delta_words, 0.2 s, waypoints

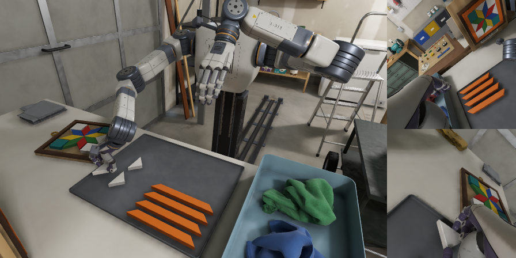R -312 575 651, 0 100 -1, -89 0 46, 20, tips 17 22 107, 17 70 108, 7 43 69, -10 40 61, -21 39 55. L 51 249 620, 0 100 0, 45 0 89, 96, tips 15 12 123, 21 -106 124, 4 -106 125, -13 -107 122, -28 -104 102. Base. Camera 608, 1 52 86, 100 -3 0

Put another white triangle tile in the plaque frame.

R left 20 up 17 away 20 ccw 1 close 15t500504498i501494498m500500498r500500498l500500499 L right 0 tipaway 0 B500500500
